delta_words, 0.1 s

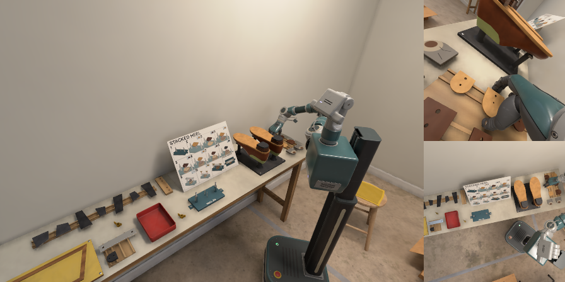R 492 920 1493, 1 100 0, -79 1 -61, 71, tips 15 4 125, 24 89 126, 6 90 125, -10 40 66, -21 39 60. Base. Camera 937, 1 53 85, 100 -1 0

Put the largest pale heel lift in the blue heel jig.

R up 2 tipaway 0 open 1t500500500i500501500m500500500r500500500l500500500 B500500500
